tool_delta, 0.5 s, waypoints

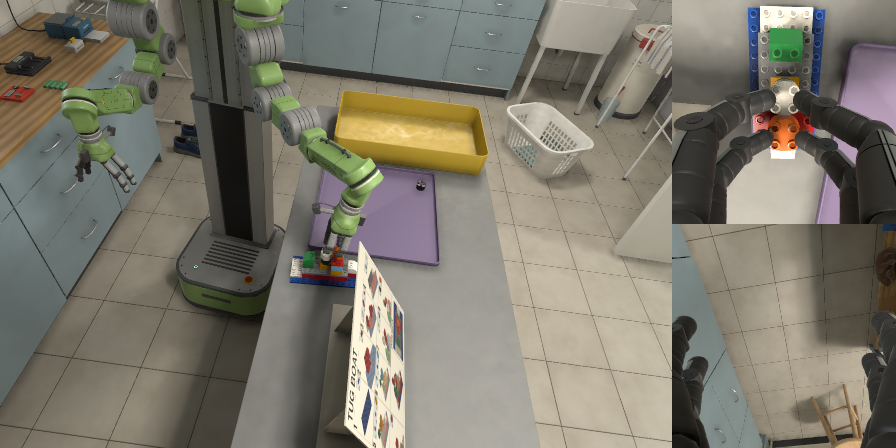R -608 937 1047, 0 100 0, 97 0 -24, 126, tips 18 -74 147, 18 74 147, -18 74 147, -18 -74 147. L 67 927 822, -20 98 0, 4 1 100, 12, tips 18 14 147, 18 -14 147, -18 -16 147, -18 17 147. Base. Camera 1044, 6 71 70, 100 -8 0

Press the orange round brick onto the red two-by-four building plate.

R500500500500500500500 L498501509500499500501t500500500i500499500m500521491r500476490 B500500500
